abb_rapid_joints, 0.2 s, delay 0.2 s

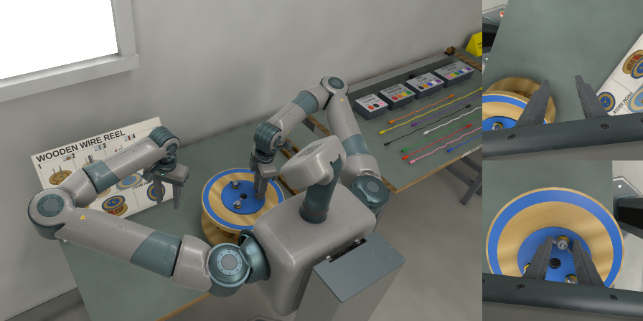R joints 100 30 -88 139 -79 88 36, 378 -95 1024, 0 0 -100, -95 31 0, 37. L joints 105 49 -89 129 106 -93 -150, 453 216 1069, 0 0 -100, 78 63 0, 48. Torso joints 705. Base. Camera -363 559 2115, 57 -43 -69, -54 -84 8
T_ROB_R: MoveAbsJ [100.4,29.9,-88.4,138.7,-79.1,87.8,36.5], vmax, fine, tool0;
T_ROB_R: g_MoveTo 37.3;
T_ROB_L: MoveAbsJ [105.1,49.1,-88.9,129.3,105.7,-93.2,-150.2], vmax, fine, tool0;
T_ROB_L: g_MoveTo 47.7;
Set_torso [705.3];
Set_base [0.0,0.0,0.0];

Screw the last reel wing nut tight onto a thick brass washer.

T_ROB_R: MoveAbsJ [103.9,30.0,-92.6,138.9,-78.7,84.0,96.7], vmax, fine, tool0;
T_ROB_R: g_MoveTo 7.7;
Set_base [-0.1,0.0,0.0];
